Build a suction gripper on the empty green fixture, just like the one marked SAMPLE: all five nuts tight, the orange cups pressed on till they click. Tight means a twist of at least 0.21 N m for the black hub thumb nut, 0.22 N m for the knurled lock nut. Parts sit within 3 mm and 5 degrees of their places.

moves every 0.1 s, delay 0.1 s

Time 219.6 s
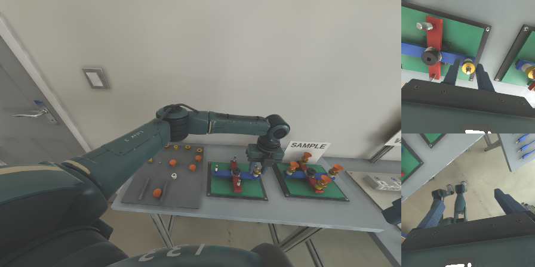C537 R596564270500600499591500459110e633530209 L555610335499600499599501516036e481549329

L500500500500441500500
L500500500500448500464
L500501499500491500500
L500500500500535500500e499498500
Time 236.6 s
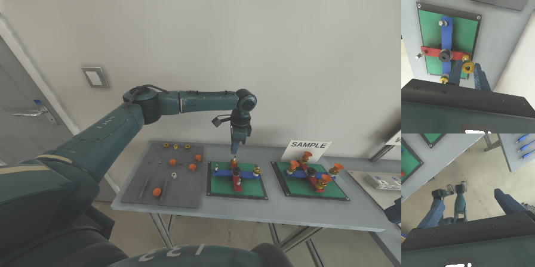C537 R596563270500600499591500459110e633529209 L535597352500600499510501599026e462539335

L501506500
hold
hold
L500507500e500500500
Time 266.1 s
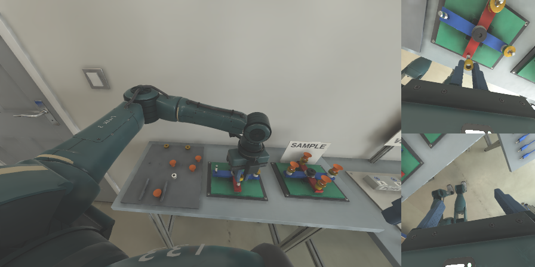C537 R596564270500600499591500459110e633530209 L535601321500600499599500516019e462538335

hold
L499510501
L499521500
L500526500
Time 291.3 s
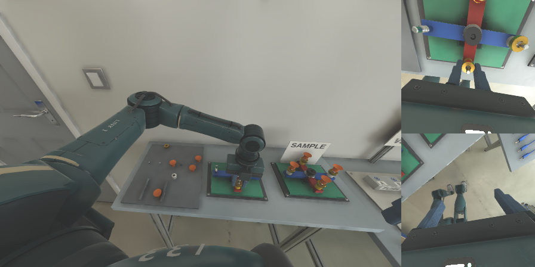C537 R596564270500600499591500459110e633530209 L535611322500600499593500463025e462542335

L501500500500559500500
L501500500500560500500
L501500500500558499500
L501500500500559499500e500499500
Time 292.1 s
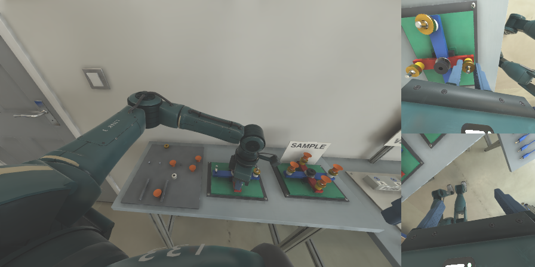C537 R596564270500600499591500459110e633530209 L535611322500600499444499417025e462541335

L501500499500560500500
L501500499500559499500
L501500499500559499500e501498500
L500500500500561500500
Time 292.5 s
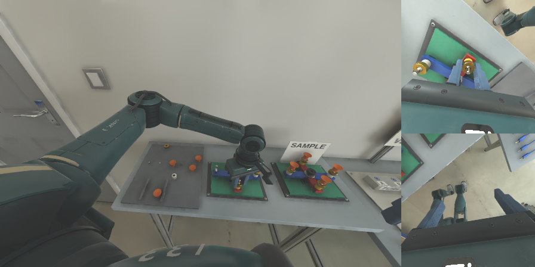C537 R596564270500600499591500459110e633530209 L535611322500600499400500492026e463541335

L500500501500561500500
L501500500500560499500
L501500500500559500500e501498500
L500500500500559500500
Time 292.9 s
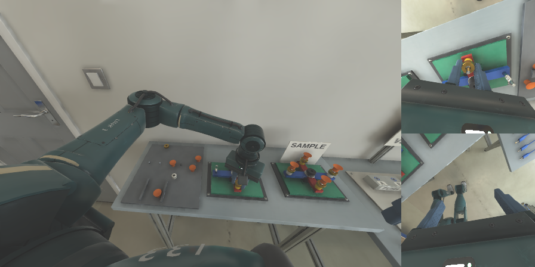C537 R596564270500600499591500459110e633530209 L535611322499600499431500573026e463541335

L500500500500554500500
L500500500500544500500
L500500499500526499500
hold
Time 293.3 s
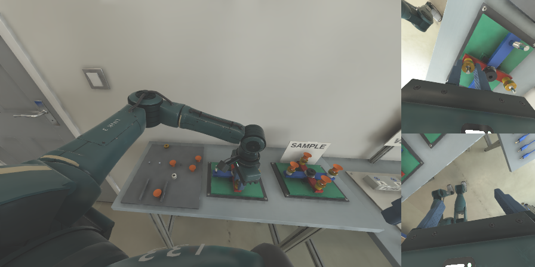C537 R596564270500600499591500459110e633530209 L535611322500600499486501599026e462541335

L500500500500503500500
hold
hold
L500500500500501500510
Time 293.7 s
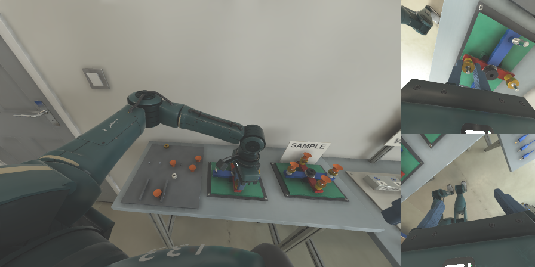C537 R596564270500600499591500459110e633530209 L535611322500600499488501599025e462541335

hold
hold
hold
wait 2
Re500500500 L498489500500497500500e497491500
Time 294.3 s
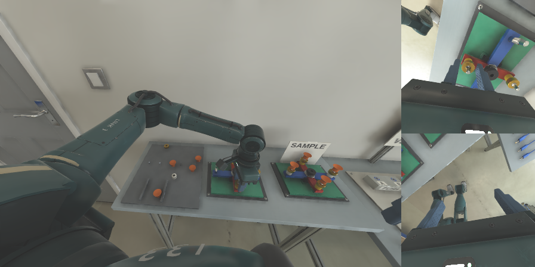C537 R596564270500600499591500459110e633530209 L535611322500600499489501599035e462541335

L492478502500493500500e491484501
L476473506500485500500
L460475510499477500500
L449483513500470500500
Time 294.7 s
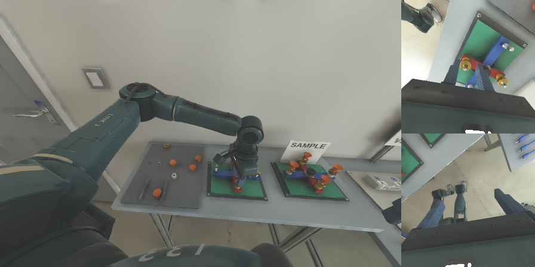C537 R596564270499600499591500459110e632530209 L530603323500600500477500597035e457536336

L444493514500465500494
L442499514499462501500e441496490
L442501515499460501500
L443504515500460501500
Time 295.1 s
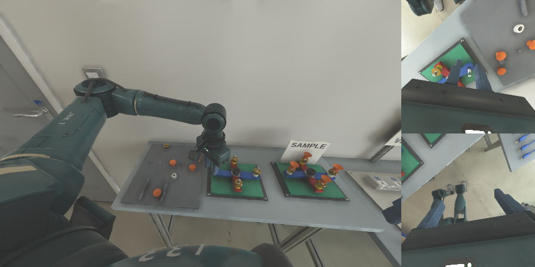C537 R596563270499600499591500459110e633530209 L503598329500600499427501569029e426533331

L443508514500461501500
L447517513500466501500
L453525512500470501500
L467530508500477500500e475509483
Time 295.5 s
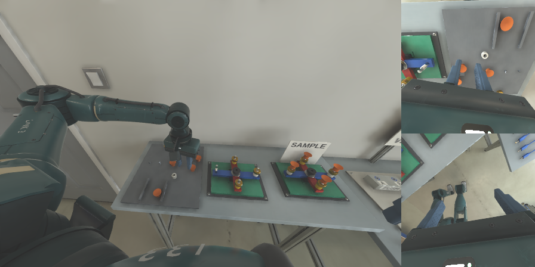C537 R596563270499600499591500459110e633530209 L482602335500600499403500525029e409536323

L481530505500485500500
L491523503500492501500
L498515501
L501507500
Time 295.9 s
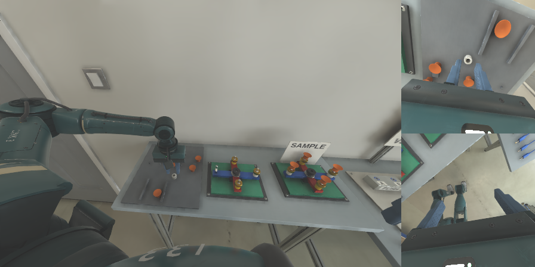C537 R596564270500600499591500459110e633530209 L471615337500600499400500499029e402541318

hold
hold
L500505499
L500510499500500499500
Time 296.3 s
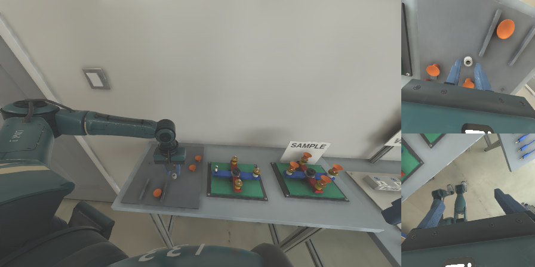C537 R596564270500600499591500459110e633530209 L472617337499600499400499499029e402541319

L500511500
L500510500
L500508500
L500505500
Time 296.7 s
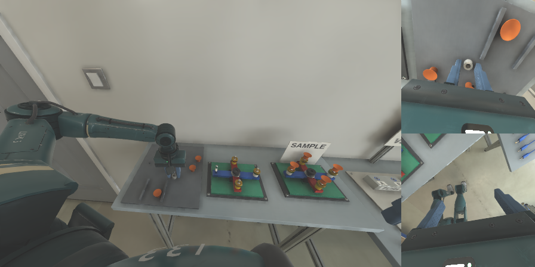C537 R596564270500600499591500459110e633530209 L472621337500600499400500499029e403543319

L500502500
hold
L500500500500500500470
hold
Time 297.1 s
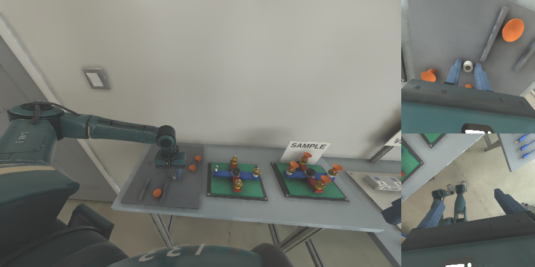C537 R596564270500600499591500459110e633530209 L472622337500600499400500499029e403543319

hold
hold
hold
hold
L500490500500497500500
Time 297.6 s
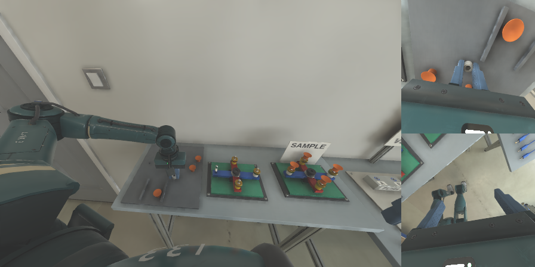C537 R596564270500600499591500459110e633530209 L472622337500600499400500499019e403543319

L502479500500492500500
L510466500500481500500
L519458500500470501500e511485508
L530459500500461501500e523483516
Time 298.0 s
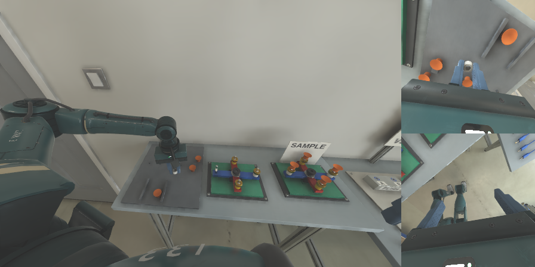C537 R596564270500600499591500459110e633530209 L476609337500600500404500472019e404539320

L540465501500455500500e532485520
L547476501499452500500e543488523
L551485500499451500500e547491522
L552495500500455500500e549495519
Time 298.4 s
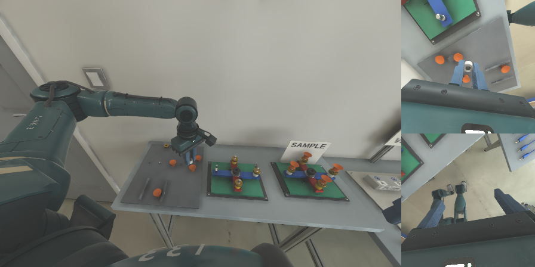C537 R596564270500600499591500459110e633530209 L493597337499600499438499422019e416534327

L550502500500461500500e549499515
L542505500500471499500e539499509
L532507500500481499500e529501505
L517508501500491499500e517506503
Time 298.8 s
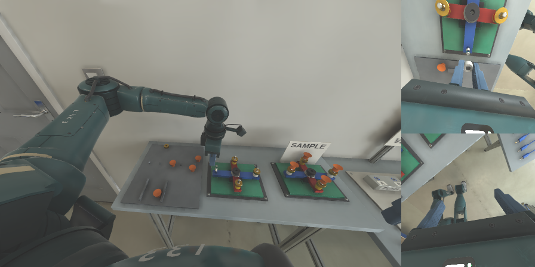C537 R596563270499600499591500459110e633529209 L514598338499600499488499401019e440532335

L506508501500497500500
L500507500
hold
hold
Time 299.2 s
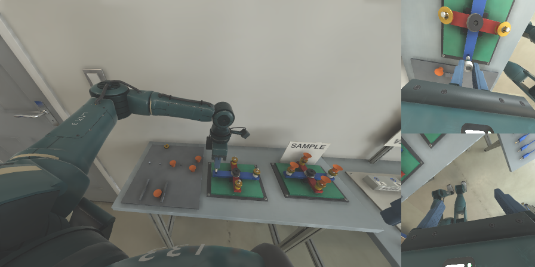C537 R596564270500600499591500459110e633530209 L516602338499600498490498400019e442535335

hold
L500510500501500500500
L500521500
L500525500
L500524500
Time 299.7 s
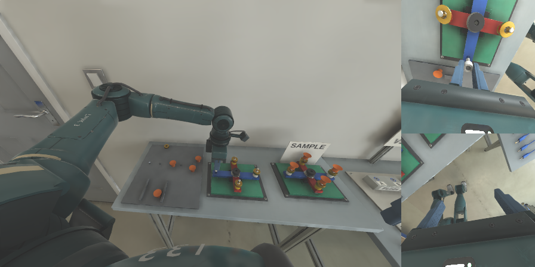C537 R596564270500600499591500459110e633530209 L516608338499600499490499400019e442539335

L500519500
L500511500500500499500
L500505500
hold
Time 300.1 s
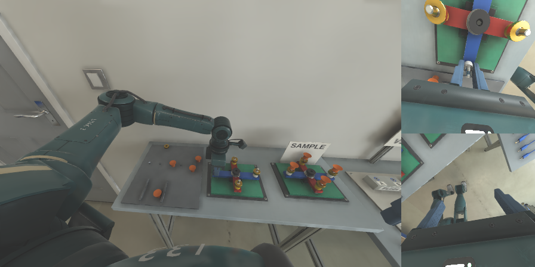C537 R596564270500600499591500459110e633530209 L516615338500600499490499400019e443542335

hold
L500500500500500500511
hold
hold
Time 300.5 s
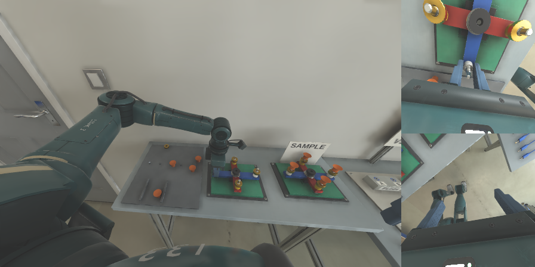C537 R596564270500600499591500459110e633530209 L516615338500600499490499400030e443542335

hold
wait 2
L500490500
Re500500499 L500479500e498487500
L498473502500498500500e496483499
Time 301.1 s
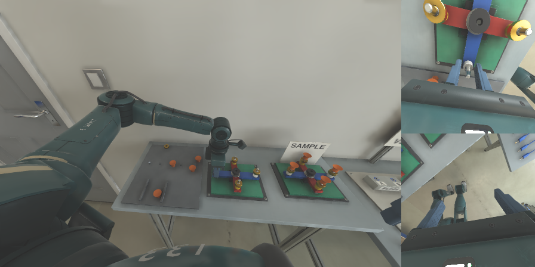C537 R596564270500600499591500459110e633530208 L516612338500600499490499400030e442539335

L493474505500496500500
L480479514500489500500
L467487524500480501500
L458494531499471501500
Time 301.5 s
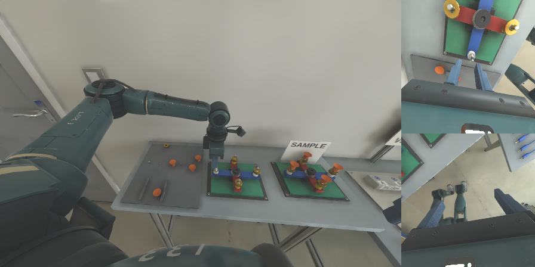C537 R596563270499600499591500459110e632529209 L509601342500600500503500400030e434534334

L455498534500466500506
L454500534500462500500e467499489
L453500534500458500500e469499488
L454500533500458500500e473500488
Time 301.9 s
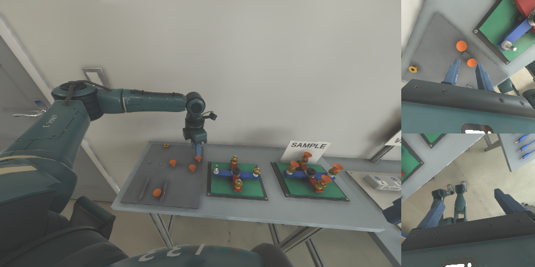C537 R596564270500600499591500459110e633529208 L490600356500600499554499416036e419535329

L453501534500457501500
L454503534500458501500
L455507533500460501500
L458515530501465500500
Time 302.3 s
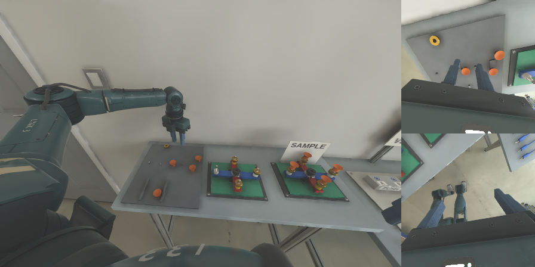C537 R596564270499600499591500459110e633529208 L469601371500600499594499466036e411536324

L463522527501470500500
L473527520500477500500e500508500
L484527512500485501500e503506502
L494521505501492501500e503505502
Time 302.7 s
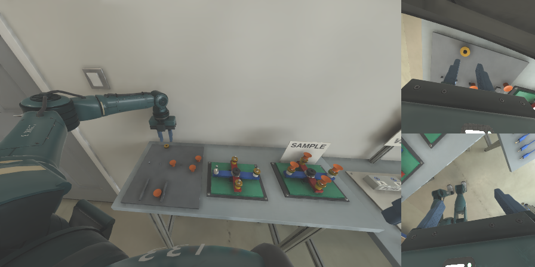C537 R596564270500600499591500459110e633529208 L455611381500600499600500507036e410540324

L499514501
L500506501
L500502500
hold
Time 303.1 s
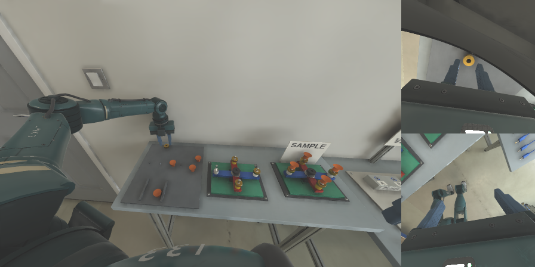C537 R596564270500600499591500459110e633529209 L454616382500600499599500512036e410541324

hold
L500505500
L501510500
L501511500
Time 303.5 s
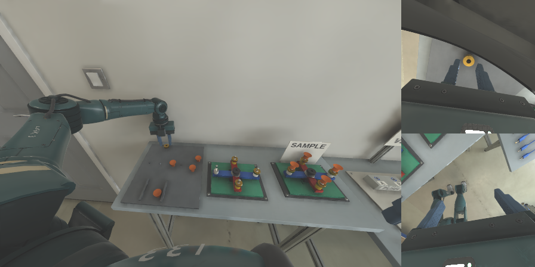C537 R596564270500600499591500459110e633529209 L454618382500600499599500512036e411542325

L500510500
L500508500
L500505500
L500502500
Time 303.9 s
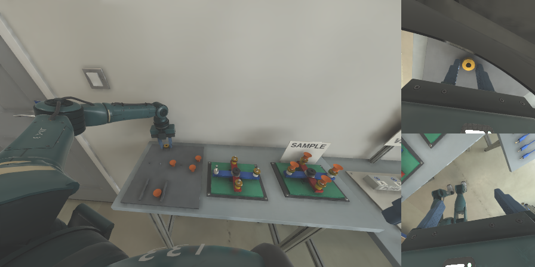C537 R596564270500600499591500459110e633529209 L454622382500600499599500511036e412543325

hold
L500500500500500499464
hold
hold
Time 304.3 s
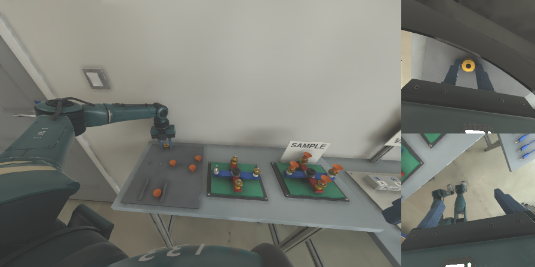C537 R596564270500600499591500459110e633529209 L454622382500600500599500511031e411543325

hold
hold
hold
L501489500500498500500
L503477498500495500500
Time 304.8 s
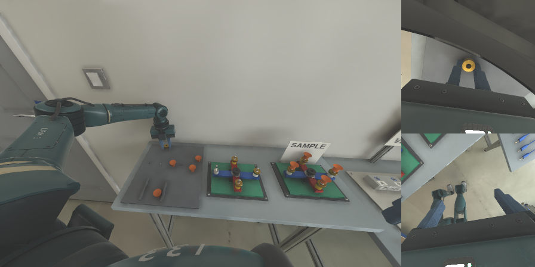C537 R596564270500600499591500459110e633529208 L454620382501600499599500513026e411543324

L511464492500490500500
L521459484499485501500e499484499
L531460477499480500500e501482500
L538468473500477500500e506487503
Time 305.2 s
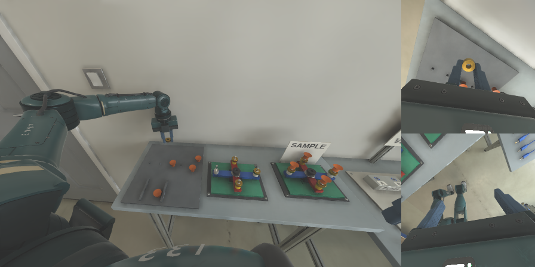C537 R596564270500600499591500459110e633529209 L463604375500600499594500534026e410537324

L543478469500474500500e513490507
L546486467499473500500e516491508
L547492466499472500500e521492510
L547497466500471500500
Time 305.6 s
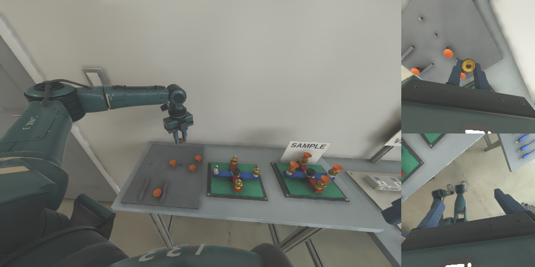C537 R596564270500600499591500459110e633529209 L480597363500600499577501564026e414533326

L547499466500472499500
L547501466500474499500
L547502466500476500500e537496511
L544503468500480500500e537496509
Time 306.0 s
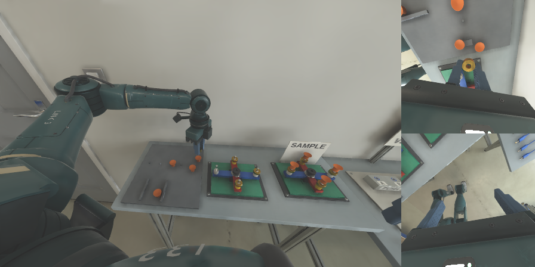C537 R596564270500600499591500459110e633529209 L503597347499600499541501591026e431531333

L538504473500485499500e532497506
L529506479499489499500
L516508488
L506509495500498500500
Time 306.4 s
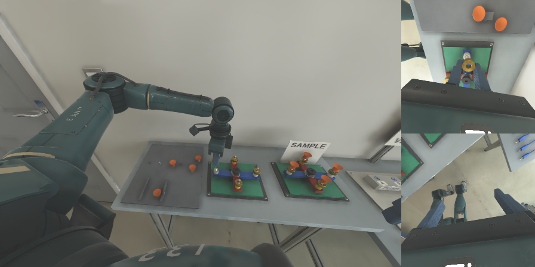C537 R596564270500600499591500459110e633529209 L516599338500600499526501597026e441530335

L501506499
L500502500
hold
hold
L499507501
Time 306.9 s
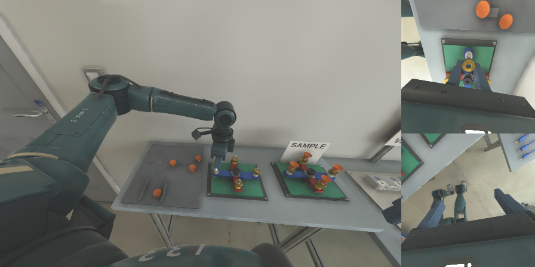C537 R596564270500600499591500459110e633529209 L517601337500600499525501597026e443532335

L499514501
L500517501
L501516500
L500511500
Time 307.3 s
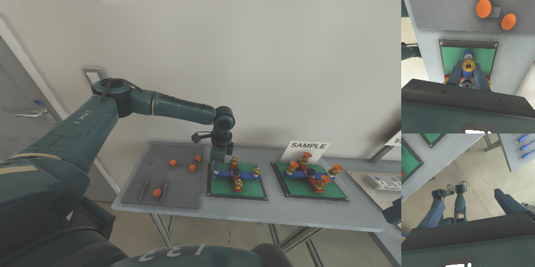C537 R596564270500600499591500459110e633529209 L516606338499600499525501597026e444534335

L499507500
L500503500
L500501500
hold
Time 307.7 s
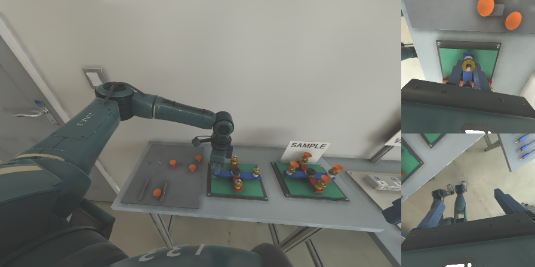C537 R596564270500600499591500459110e633529209 L517609338500600499525501597026e444536335

hold
L499501499500525499500
L499501499500550499500e499500500
L498501499500558500500
L498501499500558500500
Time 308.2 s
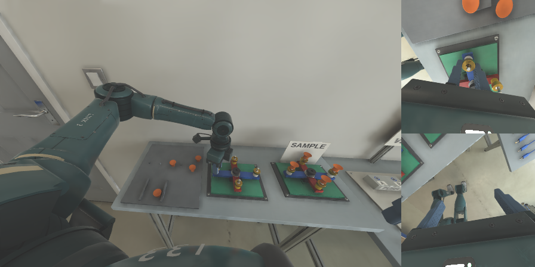C537 R596564270500600499591500459110e633529209 L516610337500600499559500581026e443537335

L497501499500559500500e497501500
Re500503501 L497501500500559500500
L497501500500559501500e500498500
L497501501500559501500
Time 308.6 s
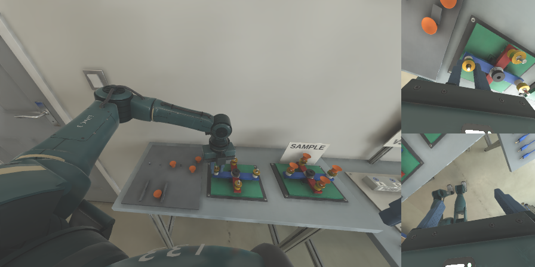C537 R596564270500600499591500459110e633530209 L516610337500600499600499495026e442537335

L498501501500560500500
L498501502500560500500
L498501502500559501500e501498500
L498501502501559501500
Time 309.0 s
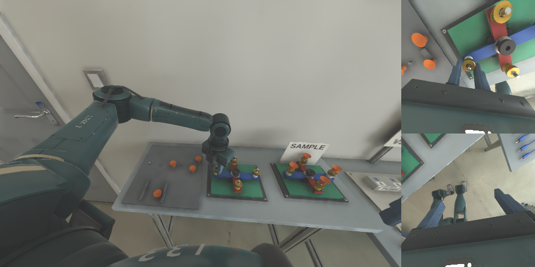C537 R596565270500600499591500459110e633530208 L515611337500600499567499426026e442538335

L499501503501559500500
L500500503500559500500
L500500503500559500500e503500500
L501500503501559500500
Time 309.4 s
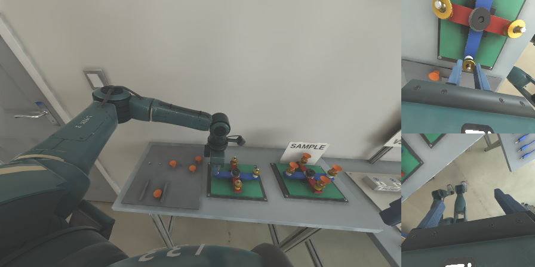C537 R596565270500600499591500459110e633530208 L514611338500600499483499401026e441538335

L501500502501559500500
L502500502501559500500e502498500
L502500501501560500500
L502500501501560500500
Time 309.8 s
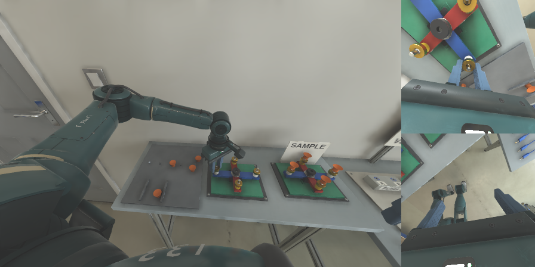C537 R596564270500600499591500459110e633529209 L515610339500600499413499450026e442537335

L502500500500560500500e501499500
L502500500500560500500
L502500499500560500500
L501500499500559500500e501500501
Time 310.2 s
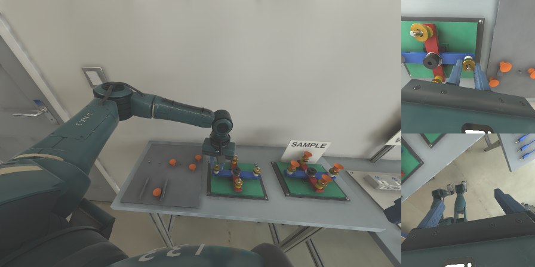C537 R596563270499600499591500459110e633529209 L516609339500600499412500548026e443537335

Re500497500 L501500499500558500500
L501500498500551500510e501498500
L500500499500509500500
L500500500500465500500
